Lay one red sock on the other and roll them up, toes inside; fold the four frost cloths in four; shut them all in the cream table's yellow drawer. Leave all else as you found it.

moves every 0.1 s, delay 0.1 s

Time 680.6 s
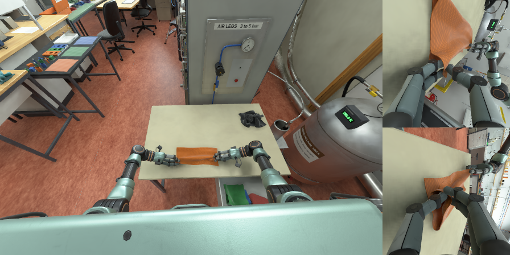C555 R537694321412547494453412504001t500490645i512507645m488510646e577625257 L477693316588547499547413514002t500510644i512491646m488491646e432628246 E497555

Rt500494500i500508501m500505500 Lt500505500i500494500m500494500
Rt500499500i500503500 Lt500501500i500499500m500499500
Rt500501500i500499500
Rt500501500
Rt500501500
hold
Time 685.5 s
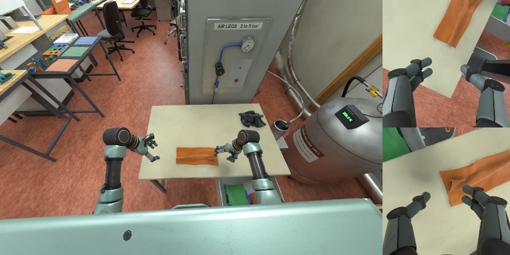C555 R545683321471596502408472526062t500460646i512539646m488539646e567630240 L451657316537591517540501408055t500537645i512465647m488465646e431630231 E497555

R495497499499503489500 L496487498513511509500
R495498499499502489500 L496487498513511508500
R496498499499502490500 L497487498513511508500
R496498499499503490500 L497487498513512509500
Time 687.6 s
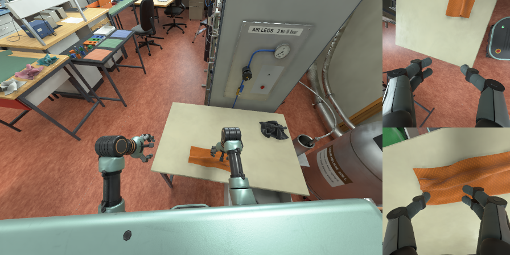C555 R542682320500600500406500534062t500460646i512539646m488539646e545630241 L448647316524588541504541409055t500537645i512465647m488465646e437631221 E497555

B500500536
B500500518
hold
hold
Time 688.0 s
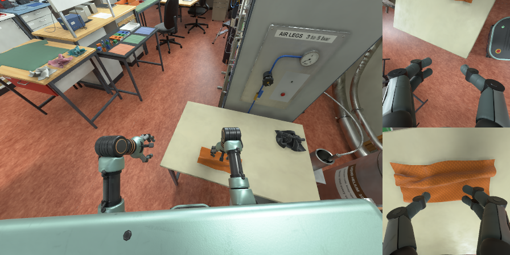C555 R542682320500600500406500534062t500460646i512539646m488539646e545630241 L448647316524588541504541409055t500537645i512465647m488465646e437631221 E497555

R502505499 B500500500
R503511498
R504518498500501500500
R505522498
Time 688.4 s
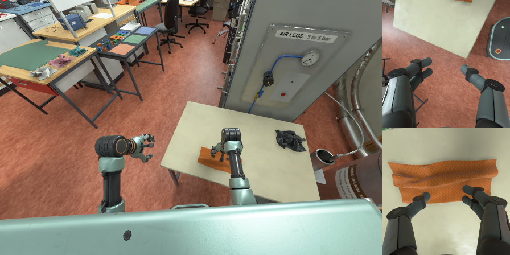C555 R542684320500600500406500534062t500460646i512539646m488539646e546630241 L448647316524588541504541409055t500537645i512465647m488465646e437631221 E497555

R503524499
R502523499
R501518500
R500512500
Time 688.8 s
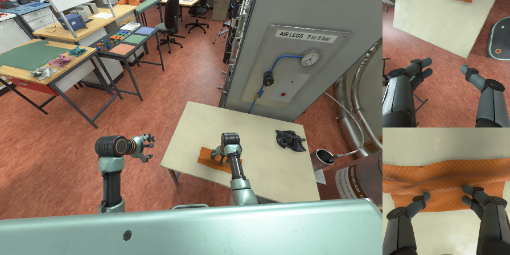C555 R543694320500600500406500535062t500460646i512539646m488539646e548630241 L448647316524588541504541409055t500537645i512465647m488465646e437631221 E497555

R500506499
hold
hold
R500500499
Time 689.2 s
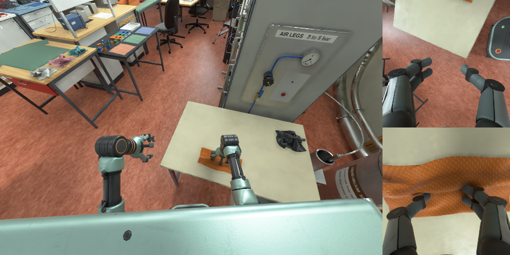C555 R544698320500600500406500535062t500460646i512539646m488539646e549630241 L448647316524588541504541409055t500537645i512465647m488465646e437631221 E497555

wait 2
Rt500504500i500496500m500496500
Rt500505500i500495500m500495500
Rt500505500m500495500
Rt500505500i500495500m500495500
Rt500505500i500495500m500495500
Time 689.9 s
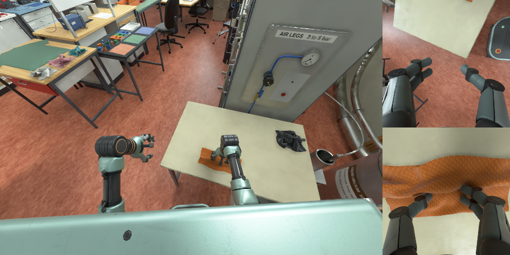C555 R544698320500600500406500535054t500464646i512536646m488535647e549630241 L448647316524588541504541409055t500537645i512465647m488465646e437631221 E497555

Rt500505500m500495500
Rt500505500i500495500m500495500
Rt500505500m500495500
Rt500506500i500495500m500495500
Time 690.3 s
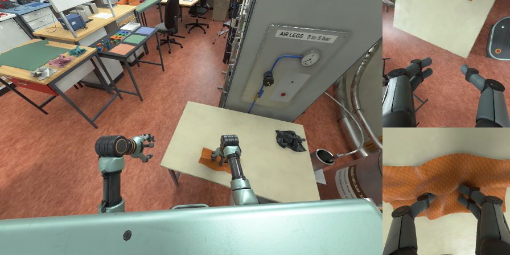C555 R544698320500600500406500535043t500470646i512531646m488530647e549630241 L448647316524588541504541409055t500537645i512465647m488465646e437631221 E497555

Rt500506500i500496500m500495500
Rt500506500i500496500m500495500
Rt500506500i500496500m500495500
Rt500506500i500496500m500495500
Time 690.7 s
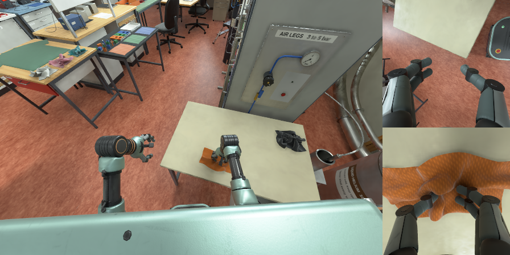C555 R544698320500600500406500535032t500476646i512527646m488524647e549630241 L448647316524588541504541409055t500537645i512465647m488465646e437631221 E497555

Rt500506500i500496501m500495500
Rt500506500i500496501m500495500
Rt500506500i500495500m500495500
Rt500506500i500494500m500495500
